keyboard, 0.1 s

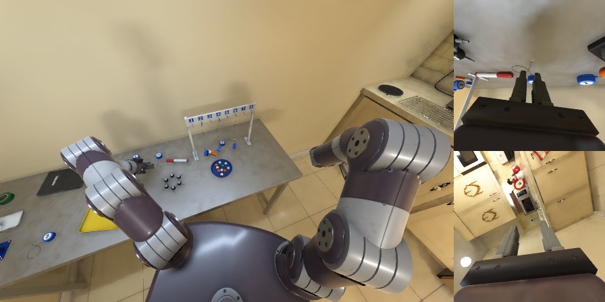R 530 447 352, 96 18 22, -23 96 18, 46. L -446 737 486, 24 76 60, -93 0 37, 16. Base. Head 9 51. Camera 781, 0 78 63, 100 0 0

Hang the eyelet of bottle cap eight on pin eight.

L> f2 e1
